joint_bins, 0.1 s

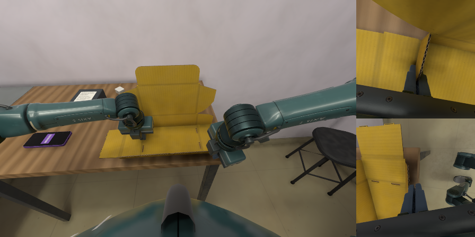R joints 102 40 -113 132 -109 72 -11, 362 -121 70, 26 3 -96, -92 -30 -26, 2. L joints 78 39 -94 107 -117 78 -106, 476 144 19, 26 1 -97, 5 -100 0, 2. Torso joints 342. Base. Head 0 44. Camera 110 0 474, 72 0 -69, 0 -100 0

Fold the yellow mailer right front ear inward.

127 129 122 122 124 121 113 0 128 128 128 129 127 128 128 0 129 128 128 128 128 128
